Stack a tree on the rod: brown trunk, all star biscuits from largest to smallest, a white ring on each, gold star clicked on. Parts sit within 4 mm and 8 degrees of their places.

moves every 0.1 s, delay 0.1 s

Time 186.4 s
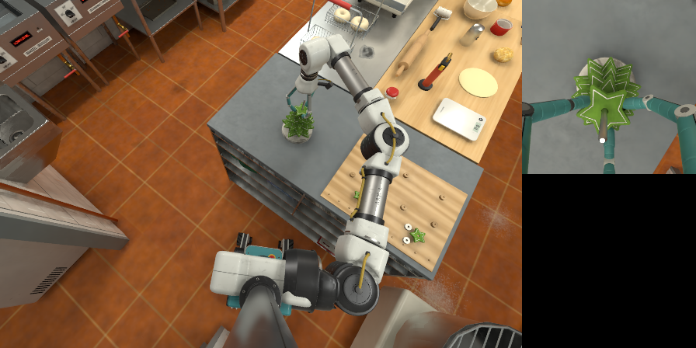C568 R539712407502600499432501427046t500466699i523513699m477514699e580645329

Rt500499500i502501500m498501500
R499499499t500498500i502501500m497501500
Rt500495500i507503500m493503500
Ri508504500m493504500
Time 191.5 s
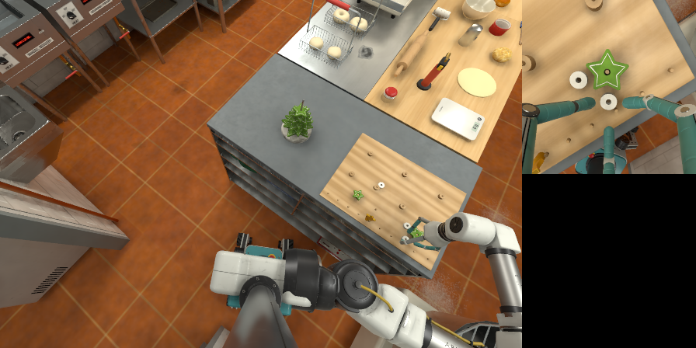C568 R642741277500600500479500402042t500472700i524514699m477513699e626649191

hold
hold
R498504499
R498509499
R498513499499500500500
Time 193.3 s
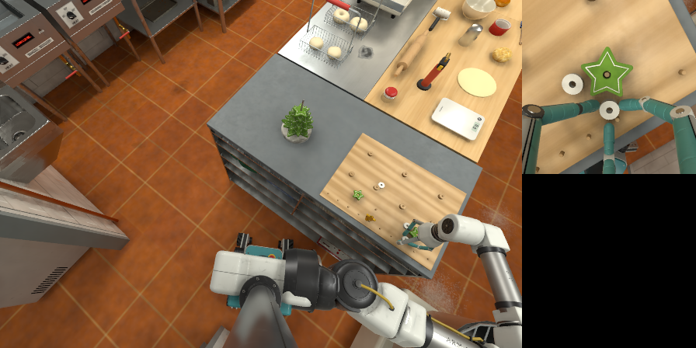C568 R642749277500600499479499402028t500480699i518511699m483510699e628648193

Rt500498500i501500500m503498500
Rt500498500m503498500
Rm504498500
Rm503498500
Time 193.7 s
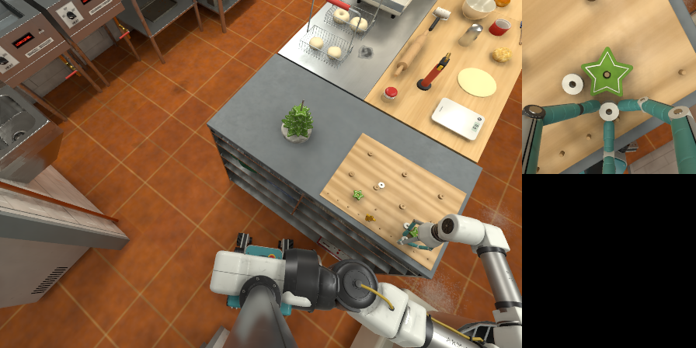C568 R642749277500600499479499402026t500479699i518511699m486508699e628648193

Rm504498500
Rm504498500
Rm504498500
Rm504498500
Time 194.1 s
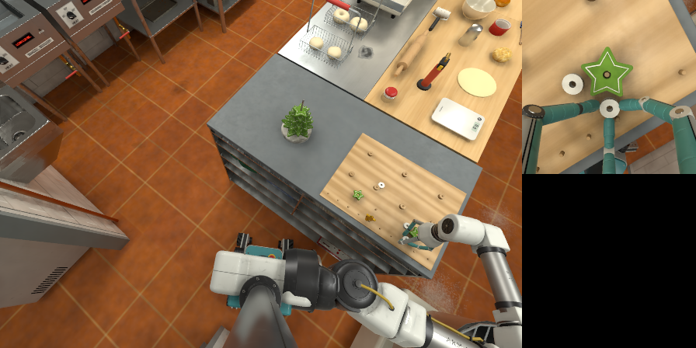C568 R642749277500600499479499402023t500479699i519511700m491506699e628648193

Rm504498500
Rm504497500
Rm504497500
Rt500503499i497498499m502498499
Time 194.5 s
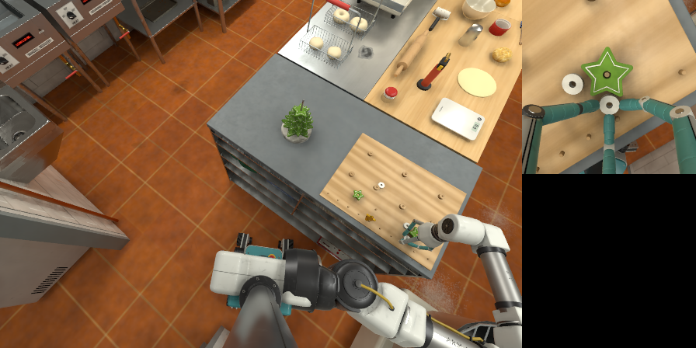C568 R642749277500600499479499402020t500479699i519511700m495503699e628648193

Rt500507498i492495498m506497497
Rt500499500i500499500m501500500
Rt500502500i496497499m504498499
Rt500504499i494496498m506496498
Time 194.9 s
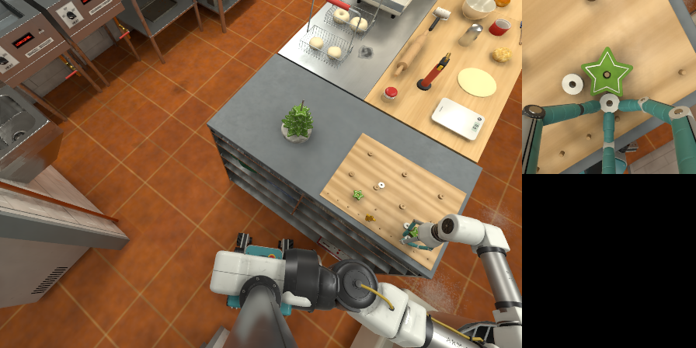C568 R642749277500600499479499402017t500480699i518511699m497502699e628648193

Rt500506499
hold
Rt500502500i497498500m503499500
Rt500499501i502501502m495503502
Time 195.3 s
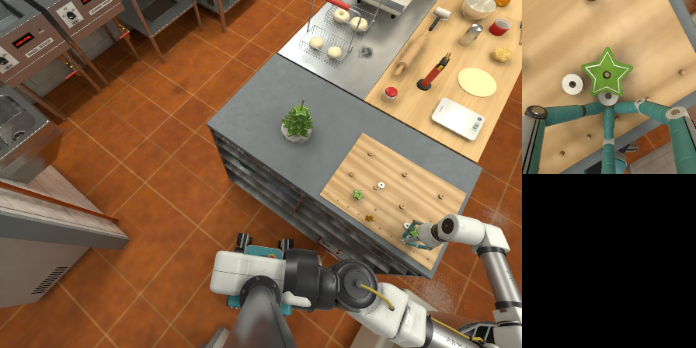C568 R642749277500600499479499402008t500486698i511507698m503498697e628648193

Rt500502501i500500502
Ri498499501m496503502
Rt500504500i496498500
Rt500504500i496498500
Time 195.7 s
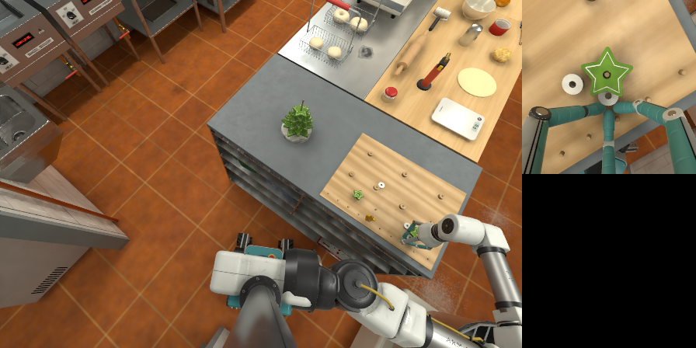C568 R642749277500600499479499402005t500488699i510506699m498501700e628648193

Rt500504500i496498500
Rt500504500i496497500
R499493500t500505500i495497500
R499482500t500505500i495497500
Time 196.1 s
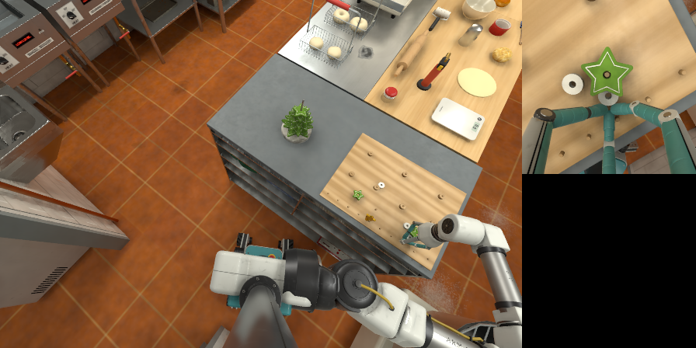C568 R642749277500600499479499402001t500492700i508504700m497502700e628648193

R498470505500502500500t500495500i504502499m492504499
R495463513500506500500t500489500i509505499m488506499
R493467525500511500500t500484499i514508499m485508499e509502516
R491479537500516500500t500489500m489506500e516506531
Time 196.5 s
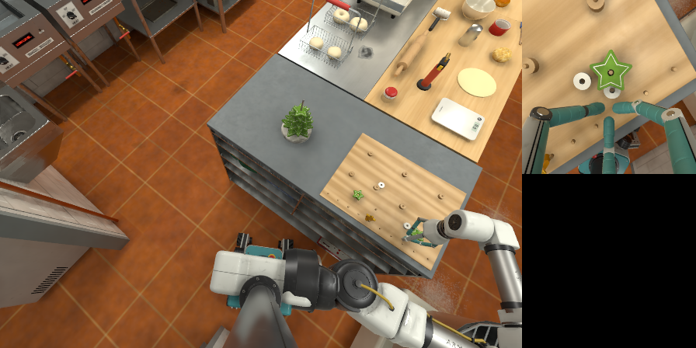C568 R641738281500600500473500404023t500481700i516509699m485509699e628647195

R489490546500519500500e520507542
R489497549500521500500e520505545
R488498550500521500500e519506548
R488498549500522500500
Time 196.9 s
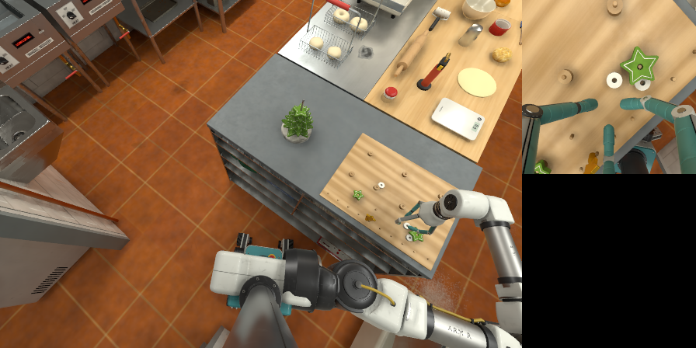C568 R638736295500600499454499411035t500476700i521512699m479512699e633649205

R488498549500521500500
R488499549500521499500
R488498549501521499500
R488498549501522499500
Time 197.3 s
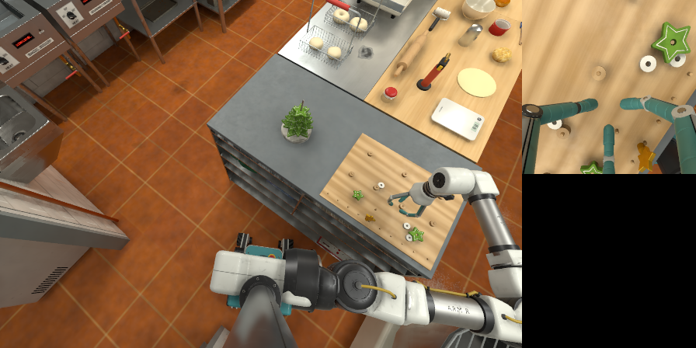C568 R634736314500600499431499428035t500476700i521512699m479512699e639651226

R488499548501522500500
R488501547500521500500
R489506541500518500500
R491514531501514500500
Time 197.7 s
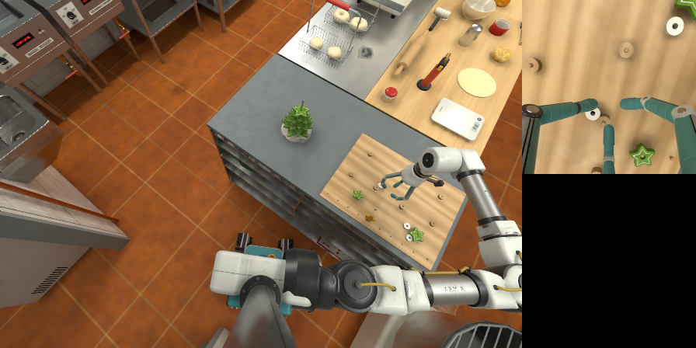C568 R631737330500600499415499448035t500476700i521512699m479512699e641652243

R494516519501509499500
R497511508
hold
hold
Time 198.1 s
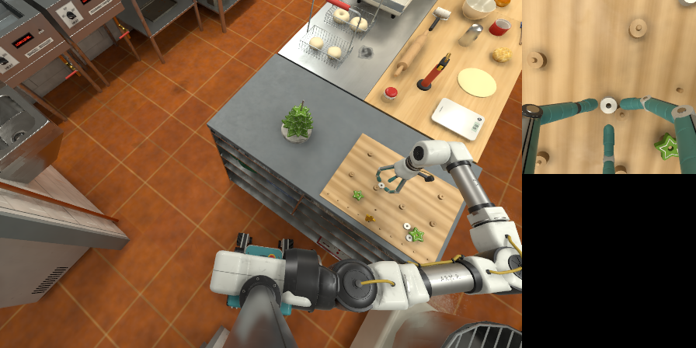C568 R630742335500600499411500455035t500476700i521512699m479512699e640654248

hold
R499498499
hold
hold
R499497498
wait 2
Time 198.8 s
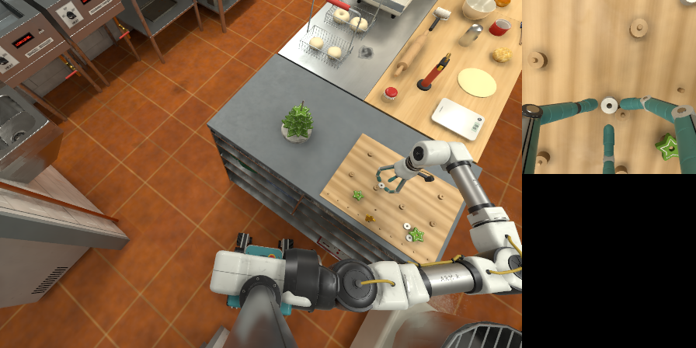C568 R630742335500600500411500455035t500476700i521512699m479512699e640654248

hold
hold
R498504500
R497510500
R497514500500500501500
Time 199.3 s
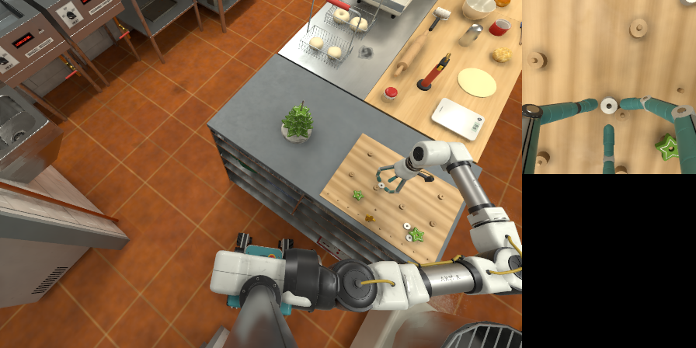C568 R630743335500600500411500455035t500476700i521512699m479512699e640654248

R498514500
R498514499
R498513499
R498509499
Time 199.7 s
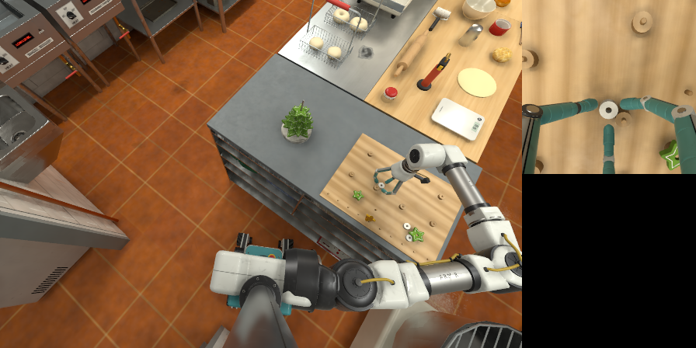C568 R629748335499600499411499455035t500476700i521512699m479512699e640655249

R499504499
hold
Rt500504500i498499500m502499500
Rt500506500i496498500m504498500
